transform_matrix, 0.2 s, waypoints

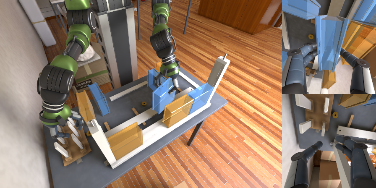R 449 -475 198, 2 8 -100, -27 96 7, 33, tips 0 -26 146, 12 24 147, -12 24 147. L 465 -18 189, 2 -12 -99, 97 25 -1, 44, tips 0 30 144, 12 -31 146, -12 -31 147. Base. Camera 834 -374 706, -58 34 -74, 53 85 -3
right matrix: -0.963 -0.268 0.022 0.449 -0.265 0.961 0.081 -0.475 -0.043 0.073 -0.996 0.198; gripper: 0.033; thumb: 0.000 -0.026 0.146; index: 0.012 0.024 0.147; middle: -0.012 0.024 0.147
left matrix: -0.248 0.968 0.016 0.465 0.962 0.249 -0.116 -0.018 -0.117 -0.013 -0.993 0.189; gripper: 0.044; thumb: 0.000 0.030 0.144; index: 0.012 -0.031 0.146; middle: -0.012 -0.031 0.147
base: 0.000 0.000 0.000

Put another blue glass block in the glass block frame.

right matrix: -0.995 -0.095 0.005 0.442 -0.095 0.994 0.051 -0.539 -0.010 0.050 -0.999 0.188; thumb: 0.000 -0.026 0.145; index: 0.012 0.025 0.146; middle: -0.012 0.025 0.147
left matrix: -0.122 0.992 -0.003 0.475 0.983 0.121 -0.135 -0.091 -0.134 -0.020 -0.991 0.191; gripper: 0.029; thumb: 0.000 0.008 0.138; index: 0.012 -0.012 0.141; middle: -0.012 -0.012 0.142
